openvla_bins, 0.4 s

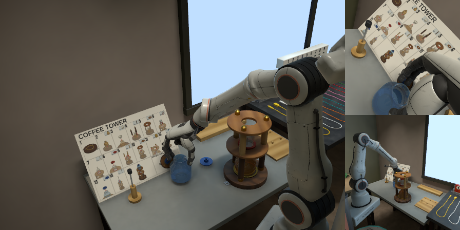R 32 184 1269, 8 85 52, -85 -22 48, 70, tips 21 21 177, 33 112 178, 9 113 178, -14 57 94, -30 55 84. Base. Camera 935, -7 -85 -52

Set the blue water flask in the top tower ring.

128 128 128 128 128 128 112 128 132 128 128 124 128 128 123 128 128 128 128 128 128 128 128 128 128
